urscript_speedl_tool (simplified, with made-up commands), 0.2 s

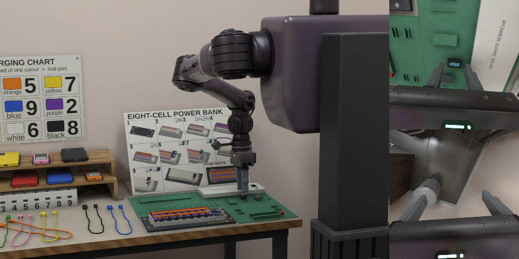R 499 403 2008, 0 100 0, -66 0 75, 110. L 150 535 1845, 3 99 -13, -23 14 96, 40. Base. Camera 576, 0 18 98, 100 1 0

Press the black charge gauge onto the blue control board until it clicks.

right: speedl(in_tool([0.000, 0.000, 0.000, 0.00, 0.00, 0.00]), a=5)
right: rq_move(0)
left: speedl(in_tool([0.000, 0.000, 0.000, 0.00, 0.00, 0.00]), a=5)
left: rq_move(161)
set_base([0.000, 0.000, 0.00])
